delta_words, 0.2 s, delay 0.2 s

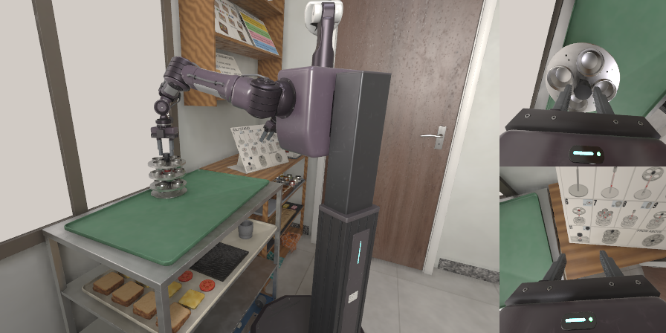R 93 248 1489, -42 85 32, 60 0 80, 64. L -385 265 1162, 0 100 0, 99 0 -15, 42. Base. Camera 464, 0 27 96, 100 -1 0

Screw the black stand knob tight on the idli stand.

R right 0 L right 1 near 1 ccw 51 B500500500
